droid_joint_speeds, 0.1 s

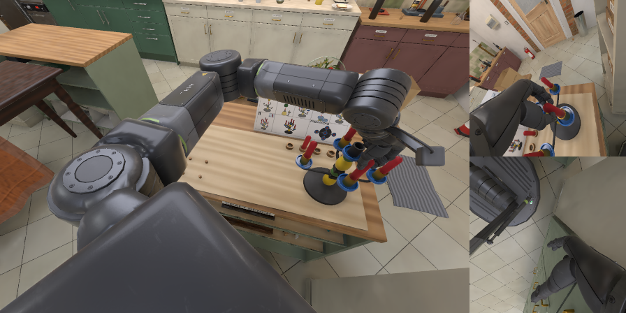R joints -32 12 1 117 0 -108 0, 38 -296 735, -86 -17 -48, 50 -9 -86, 96, tips 15 -12 123, 24 105 124, 6 106 125, -10 40 66, -21 39 60. L joints 87 26 -79 111 60 -76 56, 447 -17 1096, 1 -3 -100, -86 50 -3, 14, tips 16 -33 124, 23 -62 126, 6 -61 125, -10 -43 56, -22 -42 51. Torso joints 370. Base. Head 44 53. Camera 44 51 1453, 43 42 -80, 69 -72 0

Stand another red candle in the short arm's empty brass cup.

[0.00, 0.00, 0.00, 0.00, 0.00, 0.00, 0.00, 0.00, 0.000, 0.000, 0.000, 0.000, 0.000, 0.000, 0.000, 0.000, 0.000, 0.000, 0.000, 0.000, 0.000, 0.000, 0.000, -0.05, 0.01, -0.09, 0.02, -0.10, 0.08, 0.05, 1.00, 0.000, 0.000, 0.000, 0.004, -0.009, 0.001, 0.000, 0.000, 0.000, 0.000, 0.000, 0.000, 0.000, 0.000, 0.000, -0.001, 0.000, 0.000, 0.00, 0.00, 0.00]
